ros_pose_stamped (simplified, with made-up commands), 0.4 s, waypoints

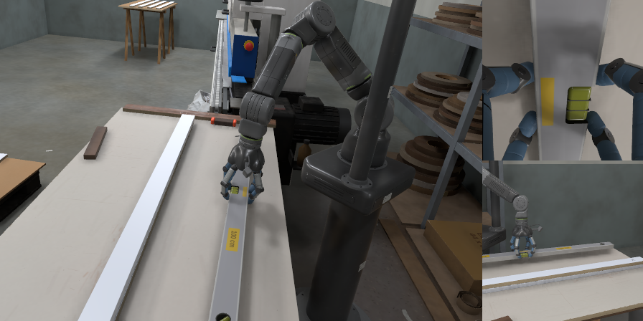R 139 446 46, 6 6 -100, 100 1 6, 65, tips 0 -41 146, 41 5 146, 3 40 146, -40 -5 145. Camera -505 1126 610, 62 -65 -44, -69 -72 9
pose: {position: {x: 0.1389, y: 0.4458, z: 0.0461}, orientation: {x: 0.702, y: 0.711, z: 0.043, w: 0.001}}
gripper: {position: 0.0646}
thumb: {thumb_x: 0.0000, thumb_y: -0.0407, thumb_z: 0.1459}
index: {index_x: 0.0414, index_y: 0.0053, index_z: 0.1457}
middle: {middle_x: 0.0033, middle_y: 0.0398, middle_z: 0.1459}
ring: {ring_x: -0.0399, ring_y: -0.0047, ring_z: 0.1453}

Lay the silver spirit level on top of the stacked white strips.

pose: {position: {x: 0.1380, y: 0.4456, z: 0.0809}, orientation: {x: 0.702, y: 0.710, z: 0.043, w: 0.000}}
gripper: {position: 0.0499}
thumb: {thumb_x: 0.0000, thumb_y: -0.0191, thumb_z: 0.1384}
index: {index_x: 0.0125, index_y: -0.0089, index_z: 0.1348}
middle: {middle_x: -0.0042, middle_y: 0.0108, middle_z: 0.1344}
ring: {ring_x: -0.0149, ring_y: 0.0084, ring_z: 0.1363}
